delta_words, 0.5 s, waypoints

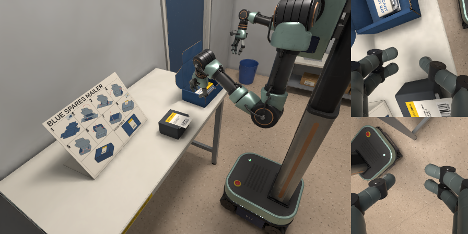R 396 624 1412, -17 94 -31, -31 25 92, 39, tips 0 -28 145, 12 28 147, -12 28 147. L 80 594 891, -6 92 39, 54 36 -76, 27, tips 0 22 144, 12 -23 146, -12 -23 146. Base. Camera 750, -4 64 76, 100 6 0

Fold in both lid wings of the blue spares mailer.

R left 33 up 1 near 42 tipnear 16 cw 15 open 3t500498501i500501500m500501500 L left 11 down 16 away 15 tipnear 1 cw 13 tipleft 2 open 5t500504501i500500501m500499501 B500500500
